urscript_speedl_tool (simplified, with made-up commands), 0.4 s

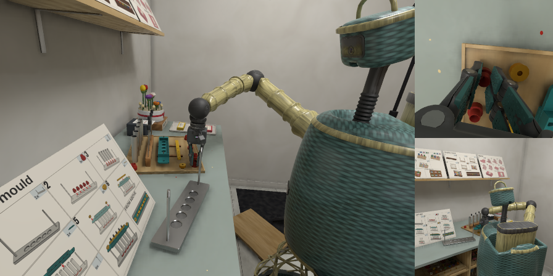R -19 435 885, -1 100 0, -100 -1 2, 17. Base. Camera 474, 3 35 94, 100 -8 0

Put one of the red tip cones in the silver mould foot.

speedl(in_tool([-0.001, 0.000, -0.079, 0.00, 0.00, 0.00]), a=5)
rq_move(232)
set_base([0.000, 0.000, 0.000])
